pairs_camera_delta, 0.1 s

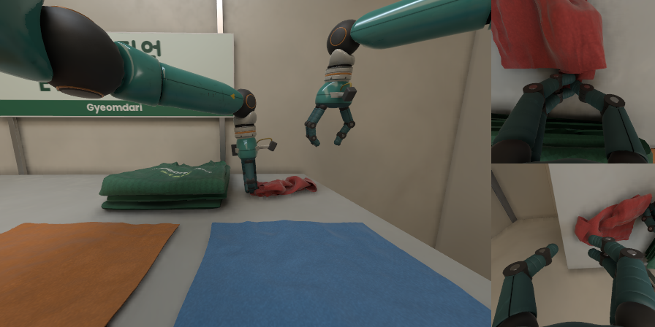R 228 -67 461, 0 94 35, -100 0 0, 45, tips 0 -32 146, 12 31 147, -12 31 147. L 16 73 474, 11 97 20, 1 20 -98, 0, tips 0 4 142, 12 -5 145, -12 -4 144. Base. Head 0 9. Camera 959, 0 -99 -15

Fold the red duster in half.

R: position x=-4 y=+0 z=+1 grip=-1 thumb thumb_x=+0 thumb_y=+0 thumb_z=+0 index index_x=+0 index_y=+0 index_z=+0 middle middle_x=+0 middle_y=+0 middle_z=+0 | L: position x=-2 y=-6 z=-7 thumb thumb_x=+0 thumb_y=-17 thumb_z=-10 index index_x=+0 index_y=+15 index_z=-8 middle middle_x=+0 middle_y=+13 middle_z=-7 | head pan=-0.1 tilt=+0.0
